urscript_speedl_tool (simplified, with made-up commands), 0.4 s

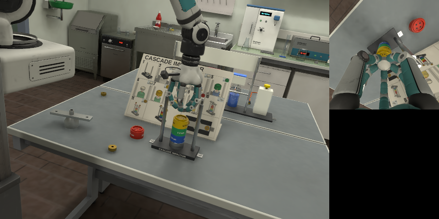R 112 344 880, 0 100 0, 34 0 94, 29, tips 0 -23 146, 21 -7 146, 14 18 146, -14 18 146, -22 -7 146. Base. Camera 522, 5 38 92, 99 -14 0

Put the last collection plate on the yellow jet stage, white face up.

speedl(in_tool([-0.003, 0.003, 0.050, 0.01, 0.00, 0.00]), a=5)
rq_move(231)
set_thumb([0.000, 0.000, 0.000])
set_index([0.000, 0.000, 0.000])
set_middle([0.000, 0.000, 0.000])
set_ring([0.000, 0.000, 0.000])
set_little([0.000, 0.000, 0.000])
set_base([0.000, 0.000, 0.000])
